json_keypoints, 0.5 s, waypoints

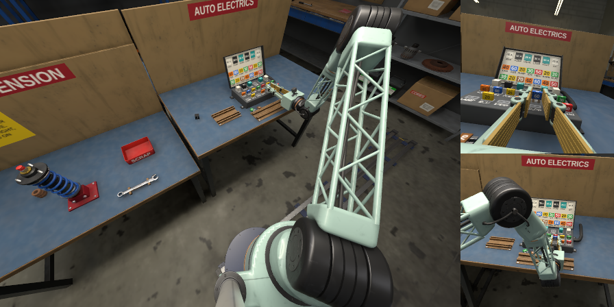R 1046 -184 948, 88 47 -6, 47 -88 1, 28. Base. Camera 52 203 1584, 57 -5 -82, -9 -100 0
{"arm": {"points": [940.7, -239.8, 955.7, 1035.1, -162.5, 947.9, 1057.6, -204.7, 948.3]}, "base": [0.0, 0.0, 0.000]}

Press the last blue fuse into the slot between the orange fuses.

{"arm": {"points": [940.8, -239.4, 948.3, 1037.5, -166.3, 940.4, 1055.4, -200.0, 940.3]}, "base": [0.1, 0.0, 0.000]}
